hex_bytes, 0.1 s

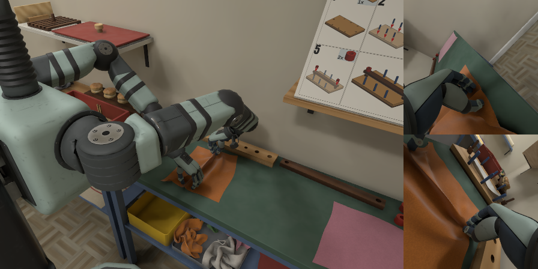R 66 680 830, 0 100 1, -89 -1 46, 0, tips 13 37 102, 14 47 106, 4 45 104, -11 40 102. L -35 680 661, -1 100 0, -89 -1 46, 27, tips 13 -18 104, 17 -59 105, 3 -58 105, -11 -62 102. Base. Camera 694, 1 58 81, 100 -2 0

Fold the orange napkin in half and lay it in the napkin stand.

800800800800800800FEB800800800800800800800800800800800800800800800800800800C218007E280080081380080181A8007FF814800800800800
